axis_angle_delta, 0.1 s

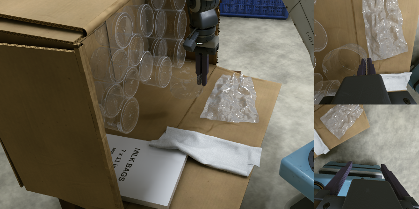R 537 -109 295, 0 0 -100, 0 -100 0, 80. L 735 172 108, 0 0 -100, -84 -55 0, 4. Camera 49 711 668, 70 -39 -59, -53 -84 -7

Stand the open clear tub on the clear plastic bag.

left position: -3.7 -6.3 0.3; rotation: -0.78 0.60 -0.20 0.3; gripper: 0.0
